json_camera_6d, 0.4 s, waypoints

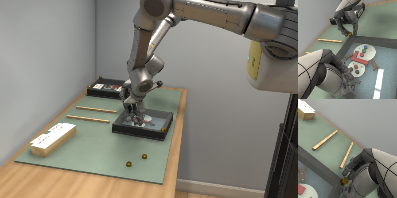R -94 18 1549, -6 93 35, -98 -12 14, 25, tips 15 30 134, 26 71 136, 6 71 135, -11 44 72. L -43 94 1355, 19 92 35, 61 17 -77, 5, tips 17 -40 135, 26 -61 135, 7 -61 135, -11 -43 71. Base. Camera 635, 6 -93 -35
{"right": {"position": [-0.094, 0.018, 1.549], "rotation": [-0.176, 0.337, -0.925, -0.982, -0.121, 0.143], "gripper": 0.025, "thumb": [0.015, 0.030, 0.134], "index": [0.026, 0.071, 0.136], "middle": [0.006, 0.071, 0.135], "ring": [-0.011, 0.044, 0.072]}, "left": {"position": [-0.043, 0.094, 1.355], "rotation": [0.770, -0.357, 0.528, 0.610, 0.172, -0.774], "gripper": 0.005, "thumb": [0.017, -0.040, 0.135], "index": [0.026, -0.061, 0.135], "middle": [0.007, -0.061, 0.135], "ring": [-0.011, -0.043, 0.071]}, "base": [0.000, 0.000, 0.000]}

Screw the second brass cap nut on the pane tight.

{"right": {"position": [-0.096, 0.019, 1.550], "rotation": [-0.215, 0.328, -0.920, -0.974, -0.134, 0.180], "gripper": 0.019, "thumb": [0.016, 0.034, 0.134], "index": [0.026, 0.065, 0.136], "middle": [0.006, 0.067, 0.135], "ring": [-0.011, 0.044, 0.072]}, "left": {"position": [-0.044, 0.100, 1.357], "rotation": [0.770, -0.363, 0.524, 0.608, 0.169, -0.776], "gripper": 0.017, "thumb": [0.017, -0.040, 0.135], "index": [0.026, -0.062, 0.135], "middle": [0.008, -0.086, 0.143], "ring": [-0.011, -0.043, 0.072]}, "base": [0.000, 0.000, 0.000]}
